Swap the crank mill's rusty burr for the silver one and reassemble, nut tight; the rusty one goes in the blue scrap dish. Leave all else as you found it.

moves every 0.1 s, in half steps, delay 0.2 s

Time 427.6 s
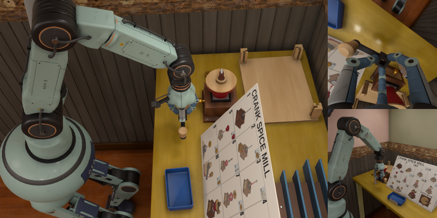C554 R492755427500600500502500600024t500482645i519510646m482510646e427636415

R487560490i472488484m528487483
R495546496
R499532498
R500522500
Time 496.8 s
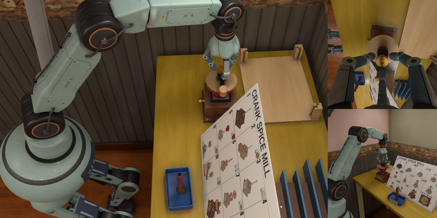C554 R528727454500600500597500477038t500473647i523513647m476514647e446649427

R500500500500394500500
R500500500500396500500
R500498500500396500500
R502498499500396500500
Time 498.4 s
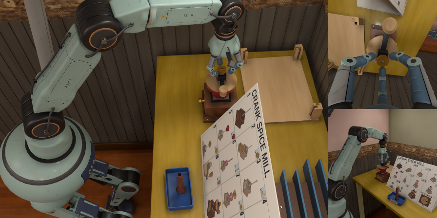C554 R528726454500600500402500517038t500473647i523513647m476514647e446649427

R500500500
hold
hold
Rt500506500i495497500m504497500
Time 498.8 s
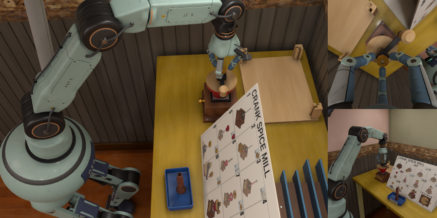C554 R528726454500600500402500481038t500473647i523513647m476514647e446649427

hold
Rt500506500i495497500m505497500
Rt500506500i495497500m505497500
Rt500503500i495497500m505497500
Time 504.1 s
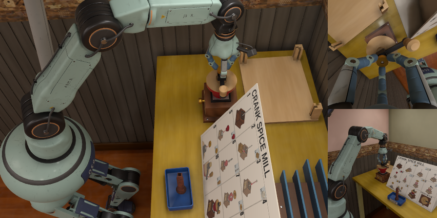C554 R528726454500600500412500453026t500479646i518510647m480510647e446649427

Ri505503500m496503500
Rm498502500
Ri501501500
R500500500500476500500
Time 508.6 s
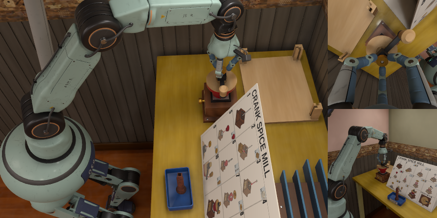C554 R528726454500600500402500481027t500479647i518510647m481511647e446649426

Rt500507497i491495495m508496496
Rt500509496i489493494m510495495
hold
R500500500500524500500i490494495
R500498500500566500500
R500498500498596501500
R500500500498604501500t500508497i489494495m509494495
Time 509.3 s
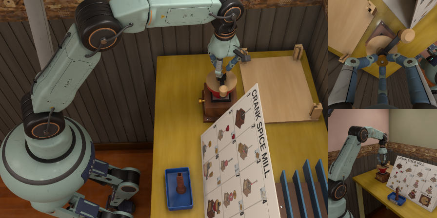C554 R528727454500600500400500495024t500480646i517510646m482511647e446649426

R500500500500604500500t500509496i488493494m511493494
R500498500500606500500t500510496i486492493m512492494
R500498500498604501500t500511496
R500500500498604501500
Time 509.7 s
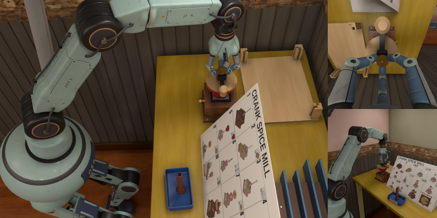C554 R527727454500600500426500568024t500480646i517510646m482510646e446649426

R500500500499604498500
R500498500499606498500m512492493
R502500499498606501500
R502500499498604501500
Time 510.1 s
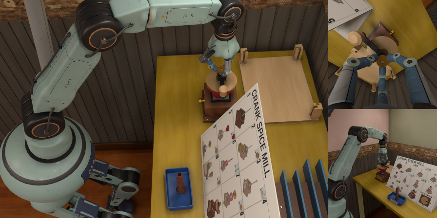C554 R527727454501600500497500600023t500481646i517510646m482510646e446649427

R502498499500604500500
R502500499500606500500
R502500499500604500500
R500500500500604500500
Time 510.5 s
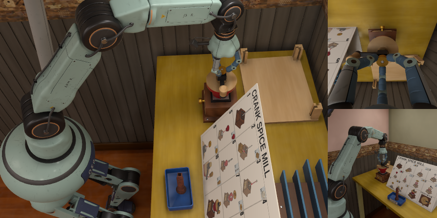C554 R527727454500600500569500572023t500480647i517510647m483510646e446649427

R500500500499606498500
R502500499497606500500
R502498499500604500500
R502500499500604500500
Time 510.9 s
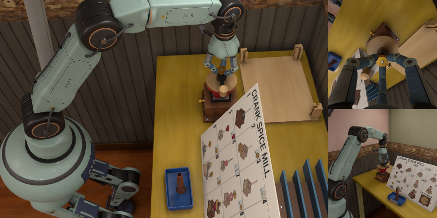C554 R527727454500600500599500510023t500480647i517509647m483510646e446649427

R499500498500606500500
R499500498498604501500
R500500500498602501500
R500500500497606500500
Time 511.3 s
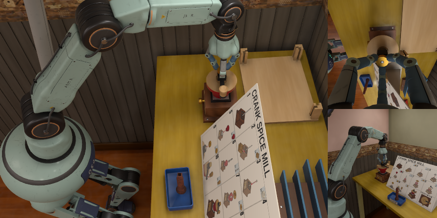C554 R528727454500600500577500436023t500480647i517509646m483510646e446649427

R499500498499604498500
R499500498500604500500
R499500498498606501500
R500500500498606501500
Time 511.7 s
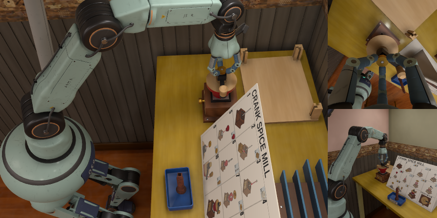C554 R528727454500600500499500400023t500480647i517509646m482510646e446649426

R500500500500604500500
R500500500500604500500
R500500500498582501500
R500500500498538501500
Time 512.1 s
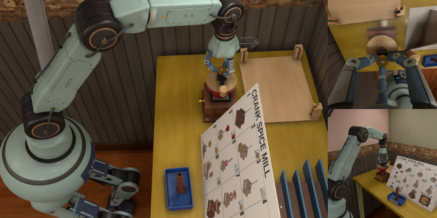C554 R528727454500600501427500432023t500480647i517510646m482510646e446649426

Rt500510495i488493494m510493495
Rt500508497i490494496m508494497
hold
Rt500504498i495497498m504497498
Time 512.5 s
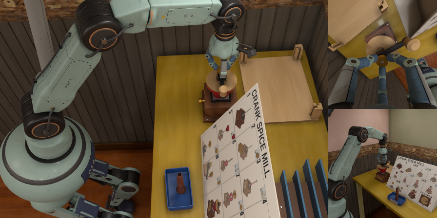C554 R528727454500600500411500454023t500480646i517510646m482510646e446649427

Rt500501500i500500499m501500500
Rt500498500i502501500m499501500
R500500500t500496500i503502500m497502500
Rt500493500i506503500m494503500
hold
Rm498502500
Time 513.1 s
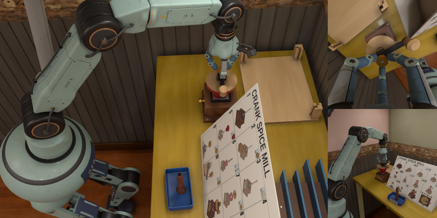C554 R528727454500600500412500453030t500477647i519511647m479511647e446649427

hold
R500500500500476500500
R500500500500434500500
R500500500502406499500
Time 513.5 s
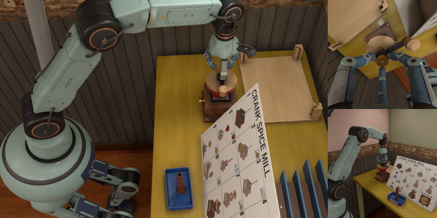C554 R528727454500600500415500447039t500472647i524514647m476514647e447649427

R500500500502398499500
R500500500500396500500
R500500500500396500500
R500500500502394499500
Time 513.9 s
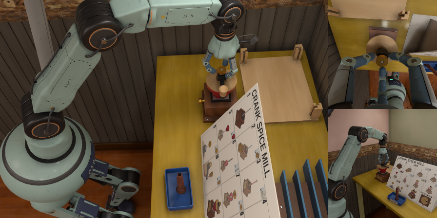C554 R528727454500600500464500407039t500472647i524514647m476514647e446649427

R500500500503394500500
R500498500501396502500
R500500500500396500500
R500500500500396500500
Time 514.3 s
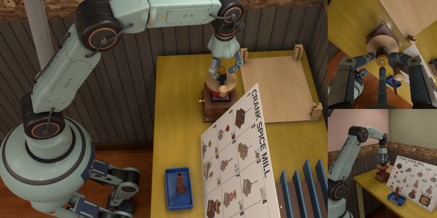C554 R528727454500600500551500414039t500472647i524514647m476514647e446649427

R500500500500396500500
R500500500502394499500
R500500500503394500500
R500500500500396500500
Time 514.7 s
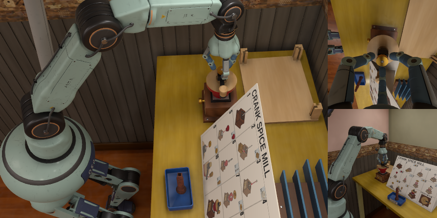C554 R528727454500600500597500477039t500472647i524514647m476514647e446649427

R500500500500396500500
R500500500500394500500
R500500500500396500500
R500500500500394500500
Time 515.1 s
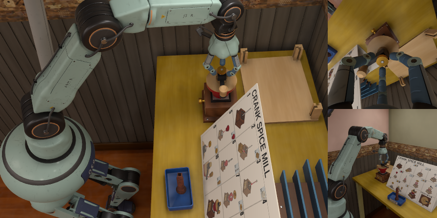C554 R528727454500600500585500553039t500472647i524514647m476514647e446649427

R500500500501394502500
R500500500501396502500
R500500500502396499500
R500500500502396499500
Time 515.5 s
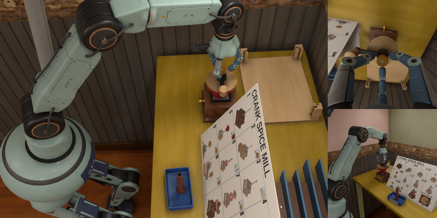C554 R528727454500600500530500595039t500472647i524514647m476514647e446649427

R500500500500396500500
R500500500500396500500
R500500500500396500500
R500500500502396499500
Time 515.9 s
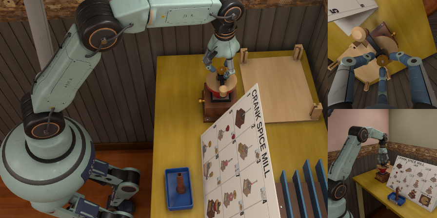C554 R528727454500600500444500583039t500472647i524514647m476514647e446649427

R500500500502396499500
R500500500500396500500
R500500500500396500500
R500500500500420500500
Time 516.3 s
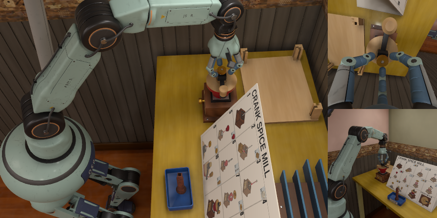C554 R528727454500600500402500518039t500472647i524514647m476514647e446649427

R500500500500462500500
R500500500
hold
hold
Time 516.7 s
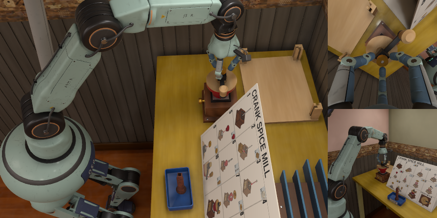C554 R528727454500600500402500481039t500472647i524514647m476514647e446649427

Rt500506500i495497500m505497500
hold
Rt500506500i495497500m505497500
Rt500506500i495497500m505497500
Rt500506500i495497500m505497500
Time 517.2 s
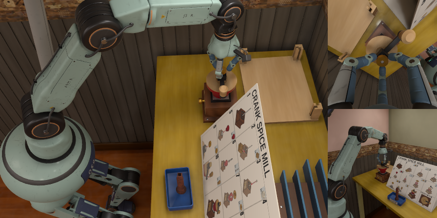C554 R528727454500600500402500481030t500477647i520512647m480512647e446649427

Rt500502499i498499499m502499499
Rt500505497i494497497m506496497
Ri494496496m507496496
R500500500500524500500
R500500500500566500500
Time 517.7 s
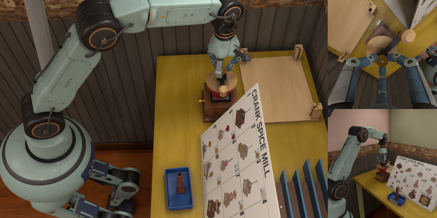C554 R528727454500600500402500481025t500480647i518510647m482511647e446649427

R500500500500596500500t500505498i494497498
R500500500500604500500
R500500500498604501500
R500500500498606501500
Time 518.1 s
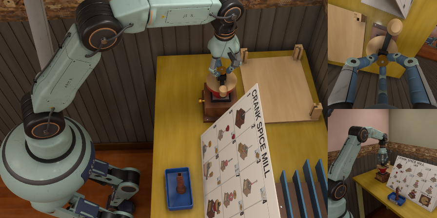C554 R528727454500600500409500542025t500480647i518510647m483511647e446649427

R500500500500606500500i493498497m505495497
R500500500500604500500
R500500500498604501500
R500500500498604501500
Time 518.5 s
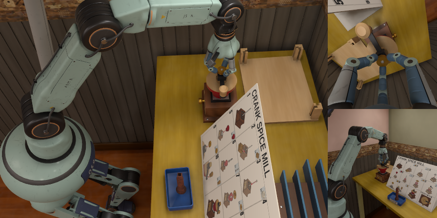C554 R528727454500600500468500595025t500480647i518510647m482511646e446649427

R500500500499606498500
R502500499499606498500
R502498499500604500500
R500500500500604500500
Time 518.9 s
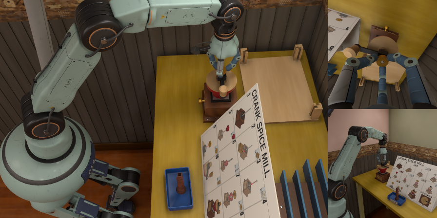C554 R527727454500600500545500589025t500480647i518510647m482511646e446649427

R500500500500606500500
R502498499500606500500
R502500499498606501500
R500500500498604501500m504495498
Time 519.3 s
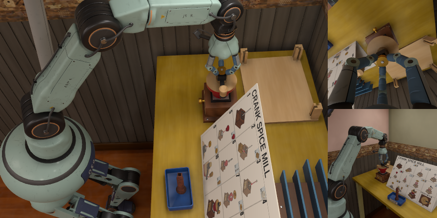C554 R528727454500600500596500530025t500480647i518510646m482511646e446649427

R500500500500604500500
R502500499500604500500
R500500497500604500500
R499500498499604498500
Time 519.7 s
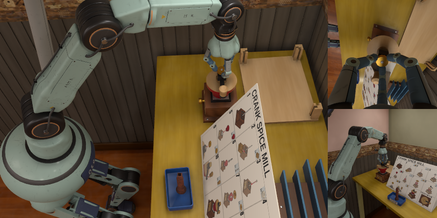C554 R528727454500600500588500453025t500479647i518510646m482510646e447649427

R500500500497606500500
R500500500498604501500
R500500500500604500500
R499500498500606500500
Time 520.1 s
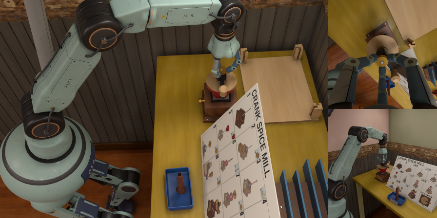C554 R528727454500600500537500407025t500479647i518510646m482510646e446649427

R499500498500606500500
R500500500498604501500
R500500500498604501500
R500500500499604498500
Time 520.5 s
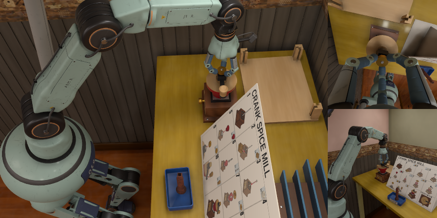C554 R528727454500600500450500413025t500479647i518510646m482510647e447649427

R500500500499580498500
R500500500500538500500t500506498i495497498m506497498
hold
hold
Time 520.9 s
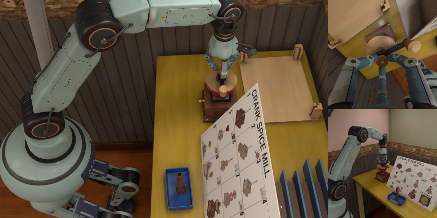C554 R528727454500600500412500453025t500480647i518510646m482510647e446649426

Rt500504498i496498498m504497498
Rt500501499i498499499m501499499
Rt500499500i501501500m499500500
Rt500497500i503502500m497501500
Rt500495500i504503500m496502500
Rt500494500i505503500m495503500
Rm497502500
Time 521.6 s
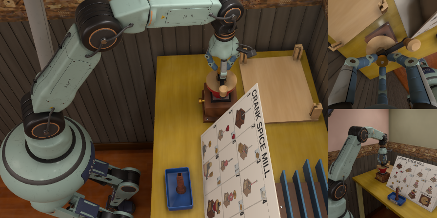C554 R528727454500600500411500454030t500477647i520511646m480512647e446649426

Rt500498500i502501500
R500500500500492500500
R500500500500454500500
R500500500500414500500
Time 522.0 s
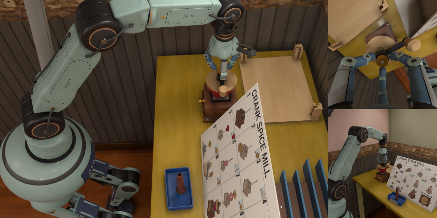C554 R528727454500600500412500453039t500472647i524514646m476514647e446649426

R500500500500398500500
R500500500500394500500
R500500500500392500500
R500500500501392502500
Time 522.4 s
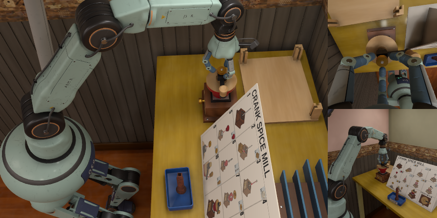C554 R528727454500600500457500410039t500472647i524514646m476514647e446649427

R500500500503394500500
R502500499502394499500
R500500500500392500500
R500500500500394500500
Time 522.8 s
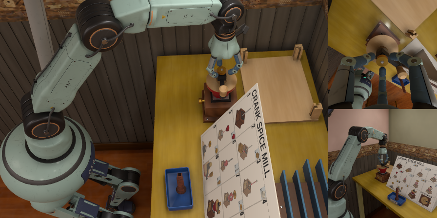C554 R528727454500600500537500407039t500472647i524514646m476514647e446649427

R500500500503394500500
R500500500501400502500
R500500500500438500500
R500500500500478500500
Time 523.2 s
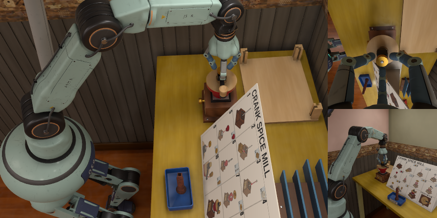C554 R528727454500600500593500463039t500472647i524514646m476514647e447649427

hold
hold
hold
hold
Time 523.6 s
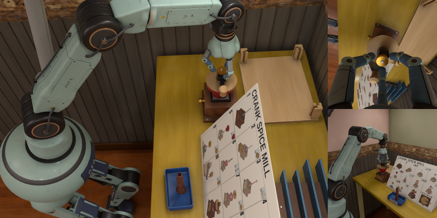C554 R528727454500600500598500480039t500472647i524514646m476514647e447649427

Rt500505500i496498500m505497500
hold
Rt500505500i496498500
Rt500505500i496498500m505497500
Rt500505500i496498500m505497500
Rt500501500i496497500m505497500
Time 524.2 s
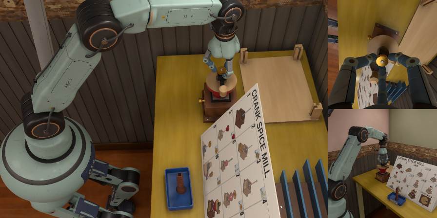C554 R528727454500600500598500480029t500478647i520512646m481511647e447649427

Rt500503499i498498499m503498499
Rt500506497i494496497m506496496
R500500500500520500500
R500500500500556500500
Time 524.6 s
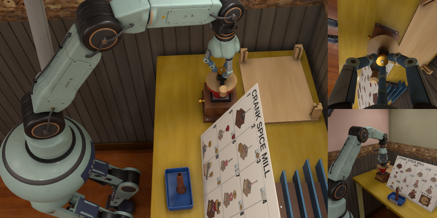C554 R528727454500600500598500480025t500479647i519511647m483510648e447649427

R500500500499580498500t500505498i495498498
R500500500499586498500m504496498
R501500502500588500500
R503500500500588500500i493500497m503494498
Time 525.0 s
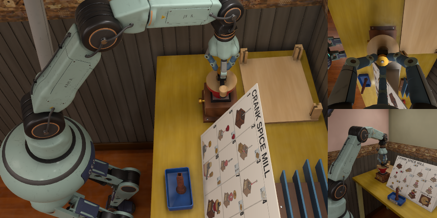C554 R527727454500600500575500434025t500479647i520509647m484511646e446649426

R503500500498590501500
R500500500498590501500i493501498m502491498
R500500500500588500500
R502500499499588498500i493503499
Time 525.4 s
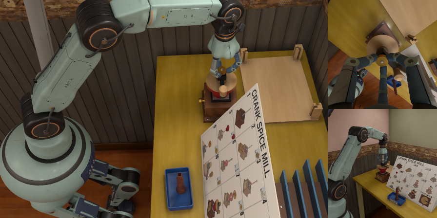C554 R528727454500600500517500401025t500479647i519508646m485513647e447649427

R500500500500568500500
R501500502500534500500i496502499
hold
hold
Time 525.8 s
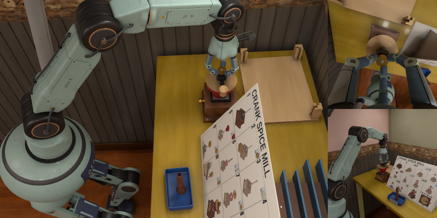C554 R527727454500600500472500404025t500479647i518510646m485513647e446649426

hold
R500500500500514500500t500512495i488497495m508485493
R500500500500530500500t500519491i479491489m516480487
R502500499500534500500t500524487i473488483m522476481
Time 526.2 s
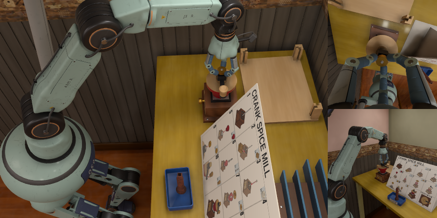C554 R528727454500600500469500405025t500479647i518510646m485513647e446649427

R501498502500534500500t500524487i474489484
R501498502500536500500i475490485m520475482
R501498502500536500500i475491485m519473482
R501498502499536498500i474492485m517471482
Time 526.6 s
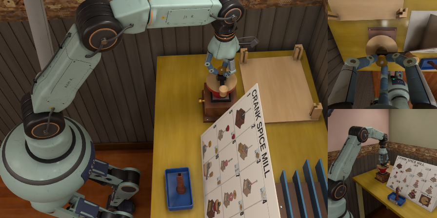C554 R528727454500600500443500418022t500480646i516507645m488515646e446649426

R501498502499536498500
R501498502500536500500i473496485m515468482
R503498500498536501500t501523488i472498486m513466482
R502498499498536501500t501524487i472499486m512464482
